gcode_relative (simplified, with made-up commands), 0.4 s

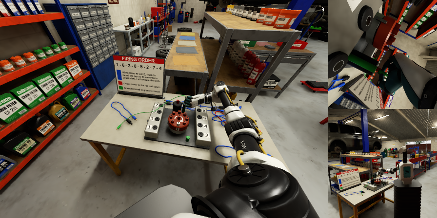R 535 -477 149, 90 32 -29, -34 94 -4, 1, tips 18 35 106, 19 56 107, 6 46 62, -10 43 56, -22 42 51. Base. Head -30 42. Camera 76 -48 651, 62 -37 -69, -50 -87 1

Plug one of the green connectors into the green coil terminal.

G91 G1 X-0.9 Y-0.2 Z-2.4 A0.0 B0.0 C0.0 S0.0
M100 (thumb) 1.1 8.5 -6.1
M100 (index) 2.4 -8.1 -7.1
M100 (middle) 0.0 0.0 1.1
